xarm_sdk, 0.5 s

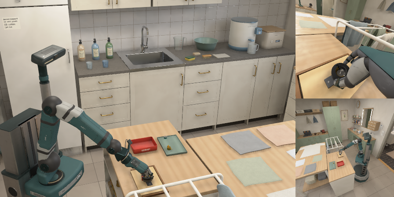R 558 152 47, 17 43 -89, 96 -28 4, 36, tips 15 12 125, 15 81 125, 6 44 66. Base. Camera 1115 -1051 1104, -38 82 -42, 91 42 0
arm.set_servo_cartesian([558.2, 152.2, 47.5, 177.1, -27.1, 74.7])
arm.set_gripper_position(316)
arm.move_thumb(15.4, 11.9, 124.8)
arm.move_index(15.2, 80.6, 125.1)
arm.move_middle(6.1, 44.4, 65.7)
base.move(0.0, 0.0, 0.0)

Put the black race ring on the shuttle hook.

arm.set_servo_cartesian([559.8, 152.0, 45.2, 177.0, -27.0, 74.6])
arm.set_gripper_position(185)
arm.move_thumb(15.4, 17.7, 124.6)
arm.move_index(15.7, 74.5, 124.7)
arm.move_middle(6.1, 44.5, 65.6)
